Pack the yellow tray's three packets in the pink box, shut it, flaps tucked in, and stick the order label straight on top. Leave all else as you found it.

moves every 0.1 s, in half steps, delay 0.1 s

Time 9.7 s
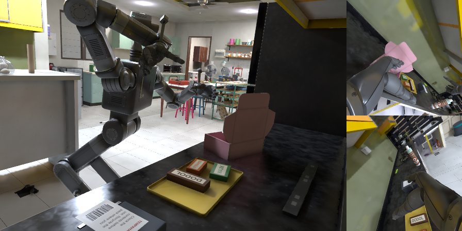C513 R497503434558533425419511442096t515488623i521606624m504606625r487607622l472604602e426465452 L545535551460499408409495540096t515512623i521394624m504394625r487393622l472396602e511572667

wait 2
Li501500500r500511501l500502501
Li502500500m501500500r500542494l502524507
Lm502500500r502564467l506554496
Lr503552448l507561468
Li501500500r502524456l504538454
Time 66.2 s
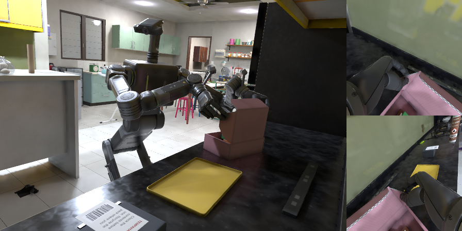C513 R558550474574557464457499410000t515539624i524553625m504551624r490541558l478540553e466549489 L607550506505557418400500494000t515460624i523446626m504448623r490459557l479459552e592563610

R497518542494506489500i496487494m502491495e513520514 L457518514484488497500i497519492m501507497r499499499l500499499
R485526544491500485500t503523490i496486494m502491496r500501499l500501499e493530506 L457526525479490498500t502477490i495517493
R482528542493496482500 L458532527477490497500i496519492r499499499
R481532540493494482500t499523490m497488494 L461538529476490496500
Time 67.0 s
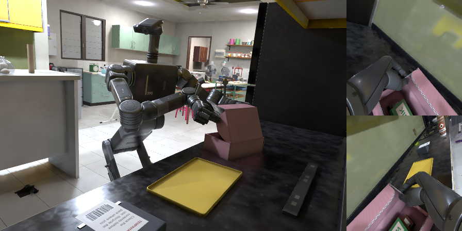C513 R553559486583536457455499411002t517537624i523553625m509554626r490543556l478542550e459565492 L597559515523530408403501476000t516460624i517447626m507447624r490458556l478458551e585577622

R485536515496480489500t501499500i499502500m500501499e442558514 L486542513488502497500i502518492
R466520518499472497500t501499500i499502500m500501499e426550510 L489528506494502499500
R445504522500466504500t500495499i500504499m500505499r500499502l500499501e405528492 Lt496476489i495513494m499507497
R433492508502462512500t498489499i500511499m501512499l501498503 L491504496500502500500
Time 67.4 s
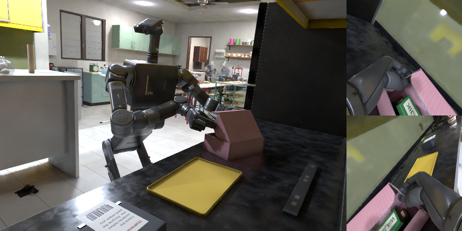C513 R549565491590531470469500405008t518534625i522557625m509556625r490543556l478542550e445574494 L596564519524522406403500475000t520461624i527449626m507448624r490457556l478458551e583580627

R437486490502464516500t497483499i501514500m500516500r500498506l501498506
R451480477503464519500t497482500i501517501m500517501r500499504l501499504 Lt495476489i494515494m499506497
R465474474502466520500t498483501i501518501m498518501
R480464476502466520500t499484500i501518500m498518500r500500502l500500502
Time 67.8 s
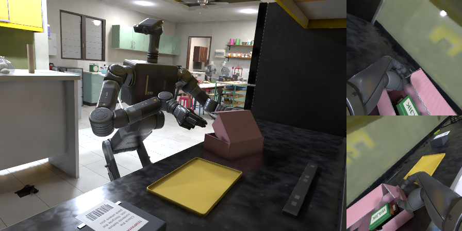C513 R538562490591541493492500400043t515516624i523574625m509574625r490541561l479540556e427566487 L596564518524522405403500475000t520461624i526448626m506448624r490457556l478458551e582580627

R493454480501468522500t500491500m498512500e465422465
R504448485500468524500r500500502e488420467 Lt494476489
R516444489500468524500r500500502l500500502e506422472
R522446494500468524500i500501500
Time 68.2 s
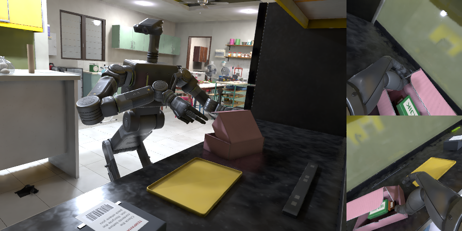C513 R537555487583554512514501401069t515505624i524589625m507589625r490541563l478540557e423552481 L596564519525522405403500475000t519461624i527448626m506448624r490457556l478458551e582580627

R527448498499468523500r500500502
R536458507497468523500l501500501
R546466515493468521500 Lt494476489i493515493m500505498
R562478529489468519500
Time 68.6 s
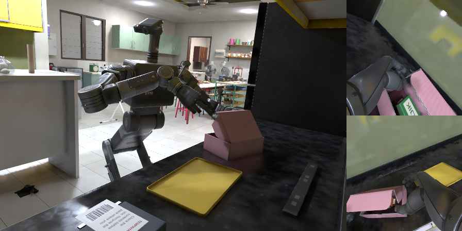C513 R543546487569566528535504406070t515505624i524589625m507589625r490541565l479540559e431541478 L596565518524522405403500475000t519461624i527448626m506448624r490457556l478458551e582580627

R574494541488468517500 Li494516492
R587506551485468515500e596474511
R593512553484468513500e597474518
R588512553484470513500
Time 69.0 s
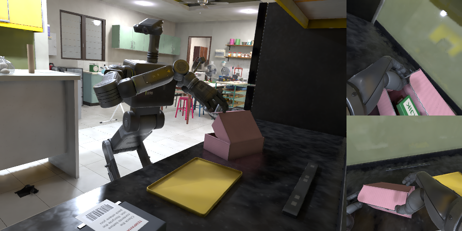C513 R558546495553577536554501416070t515505624i524589625m507589625r490541565l479540559e449535479 L596565518524522405403500475000t517461624i527448626m507447625r490457556l478458551e582580627

R577510548485472509500
R553506534491482507500
R529502519494490504500
R508500506497496501500
